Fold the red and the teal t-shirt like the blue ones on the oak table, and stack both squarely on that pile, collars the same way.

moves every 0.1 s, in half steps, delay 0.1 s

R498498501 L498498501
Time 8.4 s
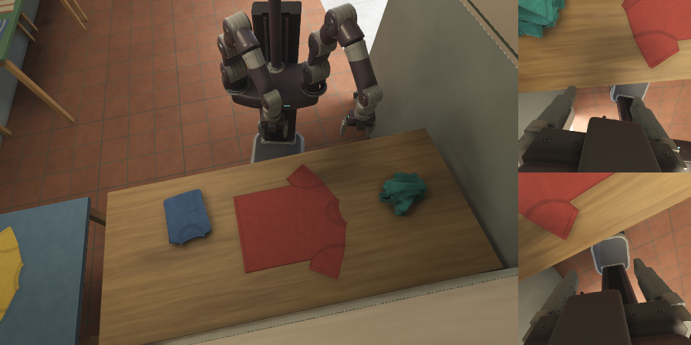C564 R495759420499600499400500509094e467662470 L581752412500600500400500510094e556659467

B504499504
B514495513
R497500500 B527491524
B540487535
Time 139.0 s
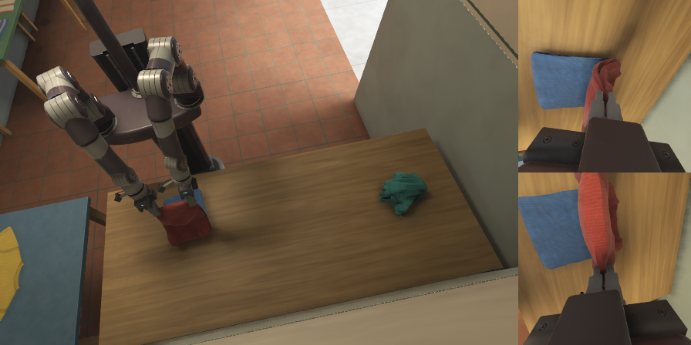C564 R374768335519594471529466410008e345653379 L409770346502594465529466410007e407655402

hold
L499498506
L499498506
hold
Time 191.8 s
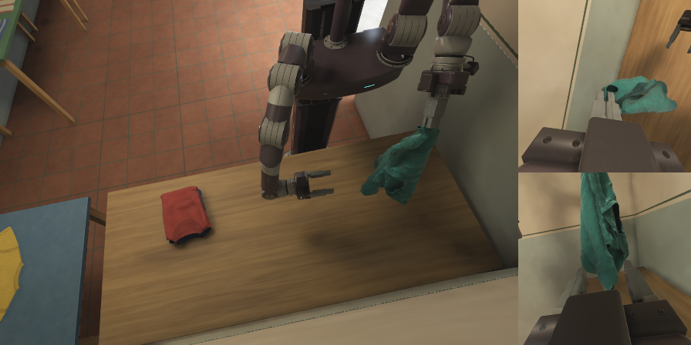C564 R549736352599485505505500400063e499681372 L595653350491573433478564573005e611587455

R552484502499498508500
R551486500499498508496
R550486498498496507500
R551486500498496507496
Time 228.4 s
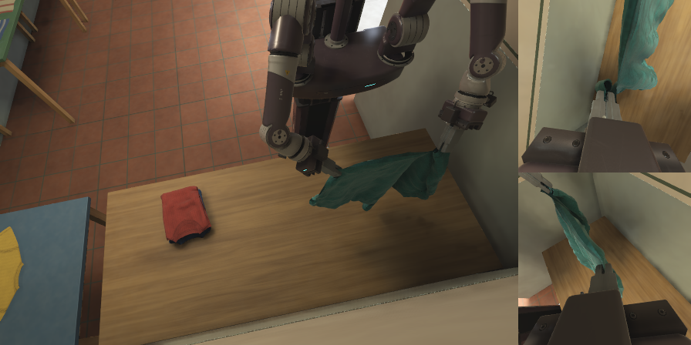C564 R541682333575564481475500403003e509604399 L618682348487584448478549585005e616593434

R508518443498498501500 L508516443494496487500
R507518441 L508516443497496487500
R505516442500500503500 L508516443497496487500
R506516444500498503500 L506516444496494488500
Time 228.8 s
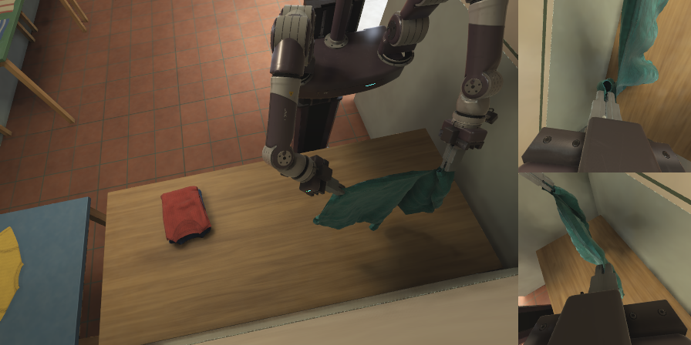C564 R542685322574565483477500403003e509612388 L619686336495584446481552583005e616596423

R507520445500498503500 L506518447496496488500
R507532454 L507530454498498491500
R508544463498500501500 L509544460500498497500
R508552465 L510548464502500499500
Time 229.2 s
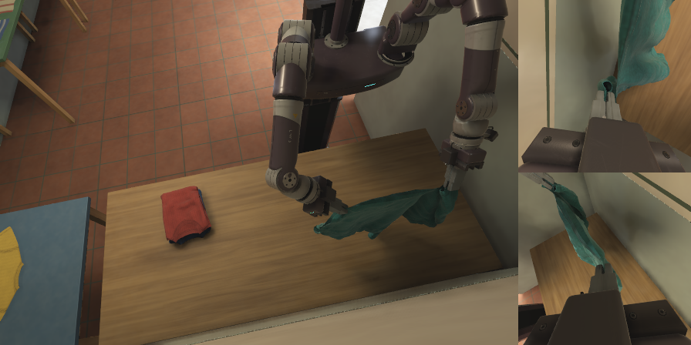C564 R543691308573567484478501402003e510622379 L620692323503583445483555582005e615603412

R508554465500498503500 L508550465503500500500
R508552465 L508550465503500500500
R507552471498500501500 L509550470504500499500
R502550496498500501500 L503546495510500500500
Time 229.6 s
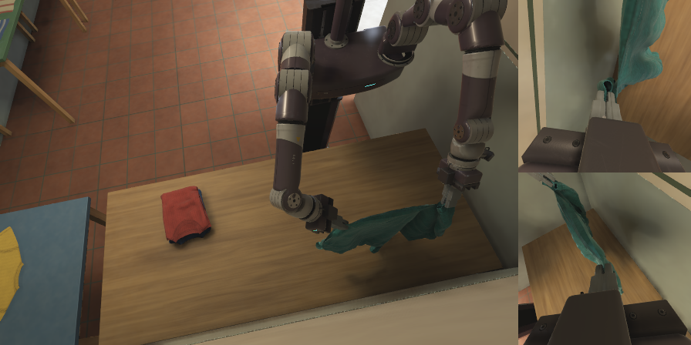C564 R545701301572568486480501402003e510635371 L621702315503585447483553583005e616612402

R496546524500498503500 L498544522516500500500
R493544539500498503500 L494542538518500501500
R494542541501498504500 L493542539520500502500
R494542538501496504500 L493544536520500502500
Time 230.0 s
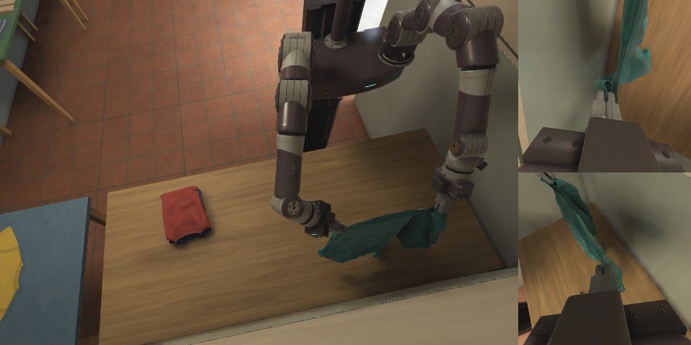C564 R545713302571569486481500402003e510639370 L621714316503590457483543588005e616618397

R493542533501496504500 L495544532518500501500
R493544533501498504500 L495544532518500501500
R493544536500498503500 L495542535520500502500
R491544543500498503500 L493544542517500502500
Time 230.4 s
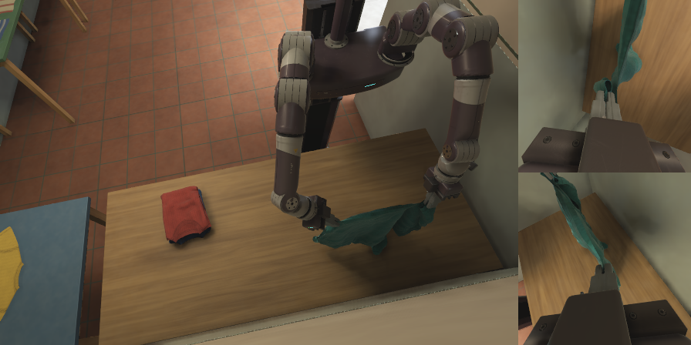C564 R543722309569571488483500401003e510640371 L620723323502595468482531593005e616623394

R489544547 L492544547511500501500
R489542547500498503500 L493546549508500501500
R490544549 L493546546508500501500
R492546545501500502500 L492548545510500500500
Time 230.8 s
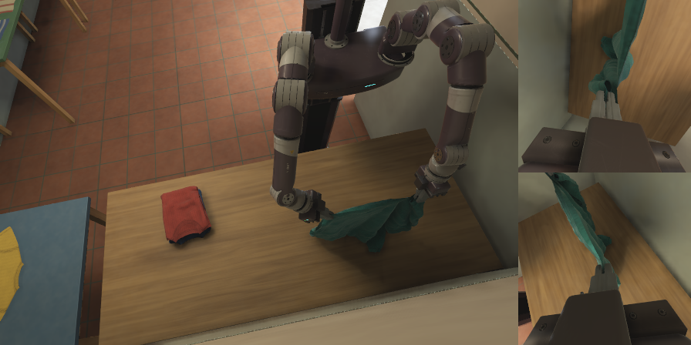C564 R541734319568572489485500401003e508641372 L618734333501598480482520596005e615626393

R492546545502500503500 L492548545510500500500
R491546546500498503500 L493546546510500500500
R489544547500498503500 L493546546508500501500
R490544549 L492546547508500501500
